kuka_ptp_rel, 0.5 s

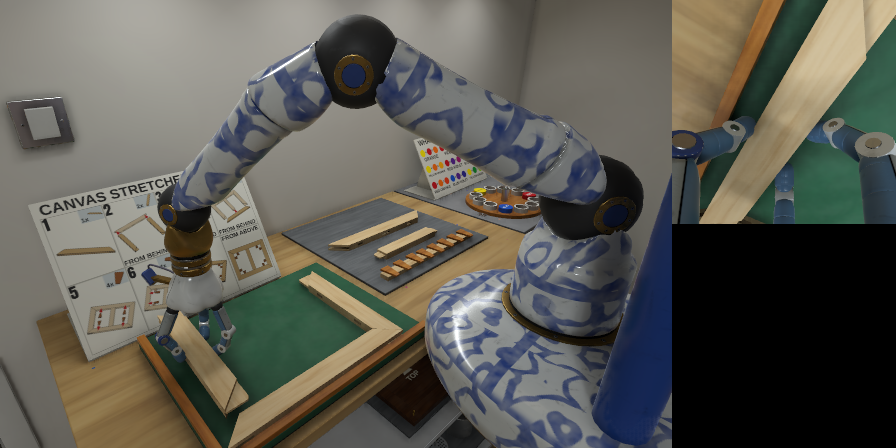R joints -50 54 -15 81 20 45 118, 476 377 852, 1 6 -100, -1 -100 -6, 46, tips 0 -36 147, 25 15 145, -24 14 145. Torso joints 571. Base. Camera -91 556 1325, 69 -59 -42, -66 -75 -2

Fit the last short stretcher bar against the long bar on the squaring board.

PTP_REL {A1 0.38, A2 2.07, A3 0.46, A4 -0.60, A5 0.45, A6 -1.47, A7 -0.39}
GRIP(30.6)
SET_thumb({thumb_x 0.0, thumb_y -1.9, thumb_z 0.9})
SET_index({index_x -0.1, index_y 2.3, index_z 0.5})
SET_middle({middle_x 0.5, middle_y 2.1, middle_z 0.5})
